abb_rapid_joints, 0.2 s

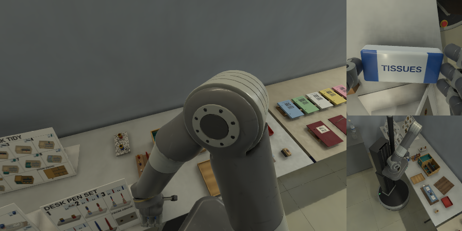R joints -62 35 37 141 -69 25 -70, 18 328 67, -1 0 -100, -79 -61 1, 116, tips 0 -74 176, 30 65 178, 0 65 178, -30 65 178. Torso joints 775. Base. Head 38 53. Camera -1 203 876, 47 37 -80, 61 -79 0
MoveAbsJ [-61.6,34.5,36.6,140.9,-68.7,24.9,-70.2], vmax, fine, tool0;
g_MoveTo 115.6;
Set_thumb [0.0,-73.6,175.9];
Set_index [30.3,64.8,177.9];
Set_middle [0.0,65.3,177.7];
Set_ring [-30.3,65.3,178.2];
Set_torso [774.8];
Set_base [0.0,0.0,0.0];
Set_head [37.9,53.0];

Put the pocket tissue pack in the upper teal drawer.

MoveAbsJ [-50.9,28.8,46.9,141.6,-57.3,30.7,-87.1], vmax, fine, tool0;
g_MoveTo 100.7;
Set_thumb [0.0,-64.3,177.0];
Set_index [30.3,60.7,178.2];
Set_middle [0.0,59.8,178.0];
Set_ring [-30.3,61.0,178.4];
Set_base [0.1,0.0,0.0];
Set_head [38.0,53.0];
